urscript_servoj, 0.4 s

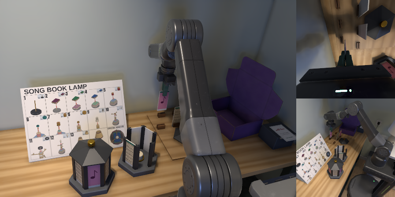R joints 9 61 50 0 67 -98, 723 -167 970, 4 0 -100, -100 1 -4, 2. Torso joints 540. Base. Camera -328 352 1633, 79 -33 -52, -34 -94 8
servoj([0.1521, 1.0658, 0.8752, 0.0040, 1.1625, -1.7128])
rq_move(250)
set_torso([0.540])
set_base([0.000, 0.000, 0.0000])

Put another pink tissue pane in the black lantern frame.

servoj([0.0950, 0.8425, 1.1661, 0.0054, 1.1041, -1.6571])
rq_move(243)
set_base([0.000, 0.000, -0.0001])
